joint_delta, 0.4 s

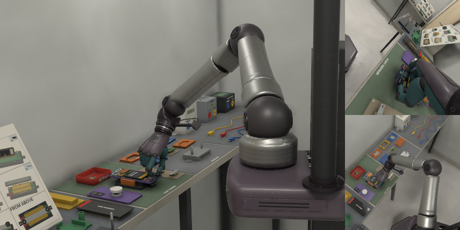R joints 79 63 39 82 2 59 -127, 420 -313 27, 13 -1 -99, 33 94 4, 11, tips 18 29 107, 18 64 107, 6 45 62, -10 42 56, -22 42 51. Torso joints 700. Camera 44 1336 638, 18 -95 -24, -98 -17 -4

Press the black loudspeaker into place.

R483523504450522590535501t500500500i500502500m500498507r500499504l500499503
